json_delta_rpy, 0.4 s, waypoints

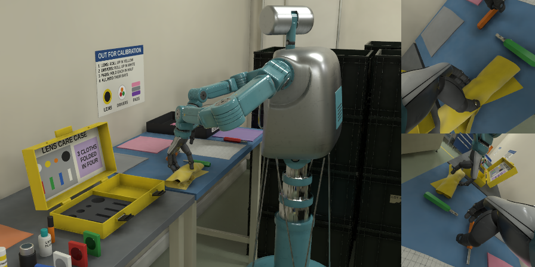R 461 134 893, 0 0 -100, 17 99 0, 44, tips 15 18 124, 21 76 125, 4 76 125. L 372 347 857, -42 0 -91, -91 0 42, 39, tips 15 -18 125, 22 -72 125, 4 -73 125. Base. Camera -371 1905 1462, 38 -89 -26, -92 -40 1

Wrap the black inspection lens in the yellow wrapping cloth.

{"right": {"position": {"x": 0.2, "y": 0.0, "z": -0.1}, "thumb": {"thumb_x": 0.1, "thumb_y": 0.0, "thumb_z": 0.0}, "index": {"index_x": 0.0, "index_y": 0.1, "index_z": 0.0}, "middle": {"middle_x": 0.1, "middle_y": -0.6, "middle_z": -0.1}}, "left": {"position": {"x": -9.3, "y": 0.4, "z": 1.4}, "rotation": {"roll": 0.1, "pitch": -14.2, "yaw": -0.1}, "grip": 0.24, "thumb": {"thumb_x": 1.2, "thumb_y": -15.4, "thumb_z": -2.8}, "index": {"index_x": -0.4, "index_y": 9.2, "index_z": -1.8}, "middle": {"middle_x": 0.1, "middle_y": 5.1, "middle_z": -1.6}}}
